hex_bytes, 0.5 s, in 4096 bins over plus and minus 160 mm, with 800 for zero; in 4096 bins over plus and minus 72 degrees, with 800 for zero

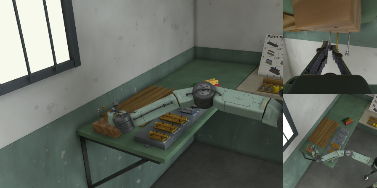R -194 671 1393, -34 23 91, -94 0 -35, 11. Base. Camera 768, -2 38 92, 100 6 0

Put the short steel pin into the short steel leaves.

5B571572C7F78438A8F08800800800
